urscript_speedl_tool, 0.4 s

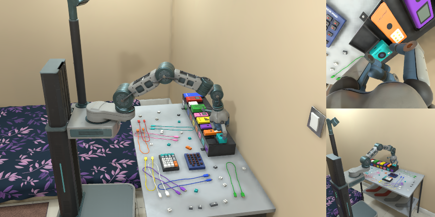R 347 985 1608, 20 98 4, 96 -21 17, 0, tips 0 21 129, 44 0 158, 0 -19 96, -45 0 158. Base. Camera 1115, 1 46 89, 100 -2 0

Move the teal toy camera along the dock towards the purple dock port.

speedl(in_tool([-0.002, -0.005, 0.031, 0.00, 0.00, 0.00]), a=5)
rq_move(255)
set_thumb([0.000, 0.000, 0.000])
set_index([0.000, 0.000, 0.000])
set_middle([0.000, 0.000, 0.000])
set_ring([0.000, 0.000, 0.000])
set_base([0.000, 0.000, 0.000])
